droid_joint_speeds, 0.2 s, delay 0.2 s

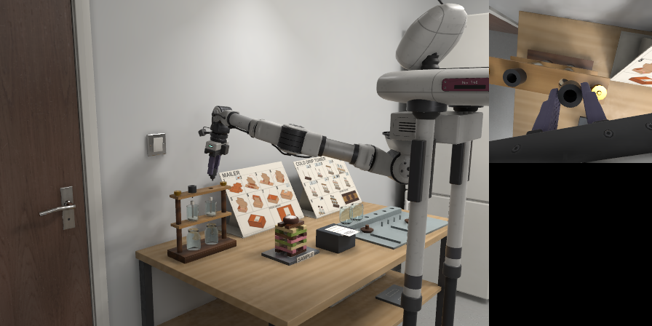R joints -46 104 89 54 86 89 150, 906 226 1094, 19 8 -98, 37 -93 0, 31. Torso joints 683. Base. Camera -399 1370 1419, 69 -70 -17, -71 -70 -1

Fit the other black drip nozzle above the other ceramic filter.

[-0.07, -0.06, 0.02, 0.08, 0.03, -0.07, -0.01, 0.99, 0.000, 0.000, 0.000, 0.00]
